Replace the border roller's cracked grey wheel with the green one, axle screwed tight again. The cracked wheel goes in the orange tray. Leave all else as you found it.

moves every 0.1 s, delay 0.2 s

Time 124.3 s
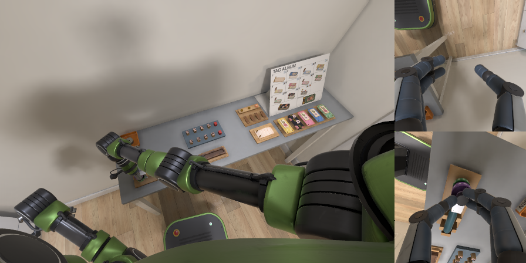C559 R426710315500600500433500574011t500487644i512512645m488517646e486623291 L363696268500600500400500491050t500534645i512467647m488467647e454657227

R501499498500518500500t500521489m500477490
R501499499500511500500i500486494
hold
R502499499
hold
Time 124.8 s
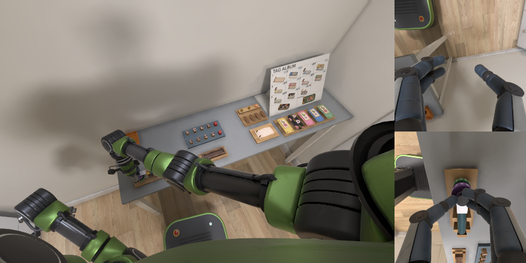C559 R425710315500600500458500591010t500487644i512512645m488517646e490627291 L363696268500600500400500491050t500534645i512467647m488467647e454657227

hold
Rt500516493i500490496m500482493
R502499499500500501500t500505498i500497499m500494498
Rt500499500i500501500m500501500
R502498499500500500500t500498500i500502500m500502500
R501496500t500497500i500503500m500503500
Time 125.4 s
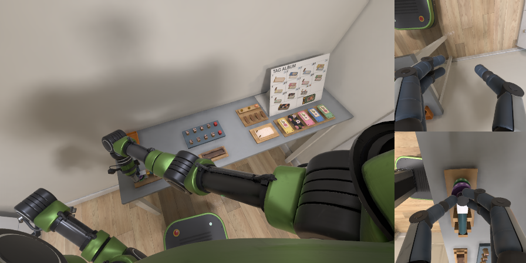C559 R426710315500600500459500591011t500487644i512512645m488517646e491628291 L363696268500600500400500491050t500534645i512467647m488467647e454657227

R501493501t500496500i500504500m500503500
Rt500492501i500509501m500505500
Rt500492501i500509501m500503500
Ri500506501
hold
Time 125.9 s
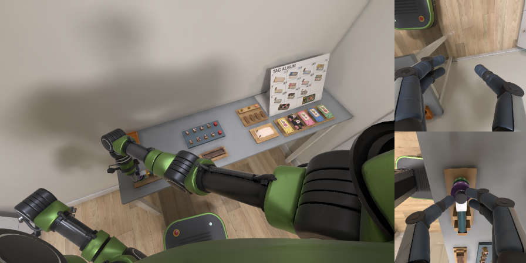C559 R425708315500600500459500591024t500480645i512519646m488523647e491628291 L363696268500600500400500491050t500534645i512467647m488467647e454657227

Ri500501500
hold
R501498500500504500500t500491500i500509500m500509500
R501498500500511500500t500483500i500517500m500517500
R501497500500521501500t500480500i500521500m500521500
R502495499500530501500t500485500m500515500
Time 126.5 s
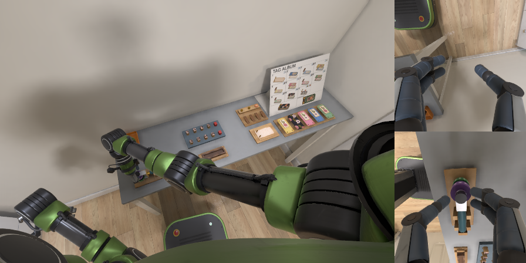C559 R425708315500600500461500592039t500471645i512527647m488527647e491628291 L363696268500600500400500491050t500534645i512467647m488467647e454657227

R502491499500537501500
R502486499500540500500
R501480498500541500500
R501474498500539500500
R505469500500536501500
